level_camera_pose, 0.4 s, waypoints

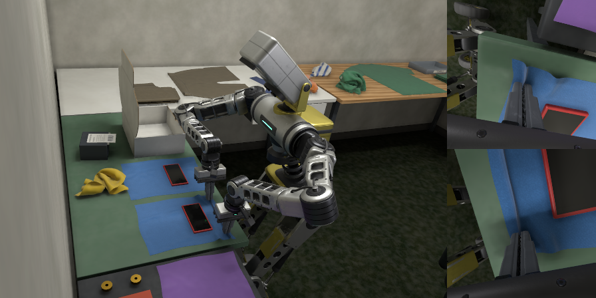R 46 880 1151, 7 98 -16, -93 0 -38, 2. L 111 880 977, -7 99 16, -92 0 -38, 2. Base. Camera 895, 6 50 86, 99 -11 0
R512720538507598484407500462002 L528720494493599516408500462002 B500500500

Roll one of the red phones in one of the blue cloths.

R511719538507598484407500462003 L528719494493599516408499462003
